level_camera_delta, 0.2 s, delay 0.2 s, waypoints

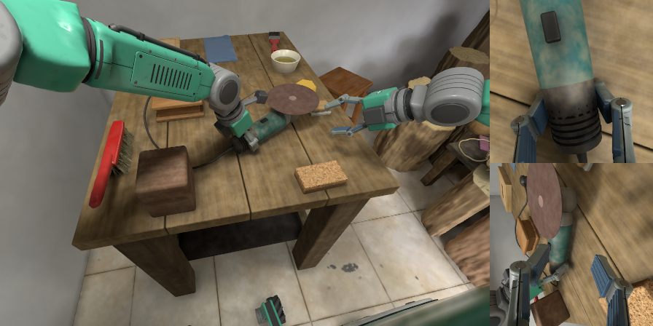R 215 358 441, -62 61 50, 34 78 -52, 52. L 4 448 455, 28 93 24, 66 0 -75, 49. Camera 468, 0 77 64, 100 0 0

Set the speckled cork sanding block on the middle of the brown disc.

R487500459474516479516 L500500500500500500490
